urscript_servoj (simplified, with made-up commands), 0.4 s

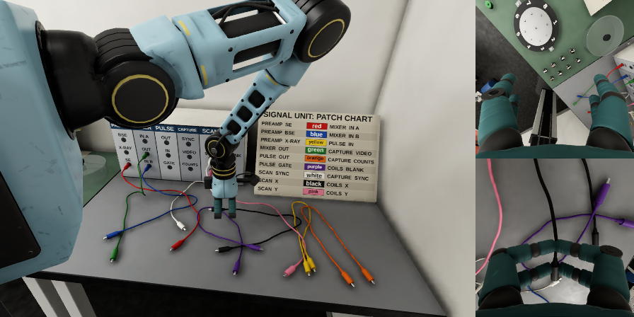R joints 17 111 -73 129 -116 37 65, 209 -438 55, -1 -4 -100, -88 48 -1, 0, tips 19 -5 107, 19 6 107, -19 11 107, -19 -11 107. L joints 125 16 -125 70 -50 83 -32, 547 106 361, 0 0 -100, 29 -96 0, 112, tips 19 66 131, 19 -66 131, -19 -66 131, -19 66 131. Torso joints 772. Base. Camera -256 -198 520, 76 -44 -48, -49 -87 3
right: servoj([0.2883, 1.9341, -1.2784, 2.2575, -2.0222, 0.6467, 1.1399])
right: rq_move(255)
right: set_thumb([0.019, -0.005, 0.107])
right: set_index([0.019, 0.006, 0.107])
right: set_middle([-0.019, 0.011, 0.107])
right: set_ring([-0.019, -0.011, 0.107])
left: servoj([2.1821, 0.2786, -2.1741, 1.2132, -0.8759, 1.4505, -0.5659])
left: rq_move(0)
left: set_thumb([0.019, 0.066, 0.131])
left: set_index([0.019, -0.066, 0.131])
left: set_middle([-0.019, -0.066, 0.131])
left: set_ring([-0.019, 0.066, 0.131])
set_torso([0.772])
set_base([0.000, 0.000, 0.0000])

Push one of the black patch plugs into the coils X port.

right: servoj([0.4075, 1.9996, -1.2568, 2.2457, -1.7730, 0.7273, 1.7396])
right: set_thumb([0.019, 0.005, 0.100])
right: set_index([0.019, -0.008, 0.093])
right: set_middle([-0.019, -0.004, 0.095])
right: set_ring([-0.019, 0.004, 0.095])
left: servoj([2.1811, 0.2769, -2.1739, 1.2108, -0.8757, 1.4507, -0.5662])
set_base([0.000, 0.000, 0.0001])
